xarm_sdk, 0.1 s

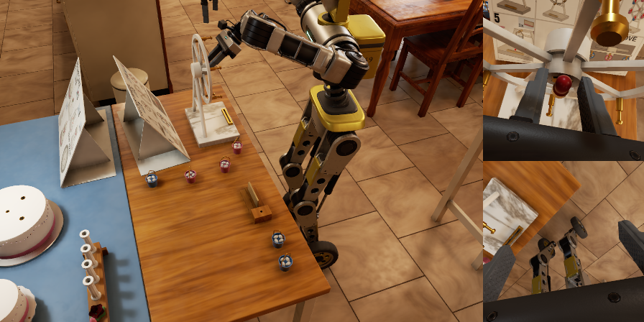R 424 -335 369, 0 0 -100, -39 -92 0, 110. L 453 -82 298, 74 15 -65, 19 -98 0, 32. Base. Camera 527 1218 1069, -11 -70 -70, -99 14 1
right.set_servo_cartesian([423.7, -335.4, 368.6, -180.0, 0.3, -22.7])
right.set_gripper_position(850)
left.set_servo_cartesian([453.5, -81.9, 297.7, -180.0, -49.3, 11.2])
left.set_gripper_position(249)
base.move(0.0, 0.0, 0.0)

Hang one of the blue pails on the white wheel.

right.set_servo_cartesian([423.9, -335.3, 368.3, -180.0, 0.3, -22.7])
left.set_servo_cartesian([446.4, -81.9, 303.7, -180.0, -49.3, 11.2])
base.move(-0.1, 0.0, 0.0)
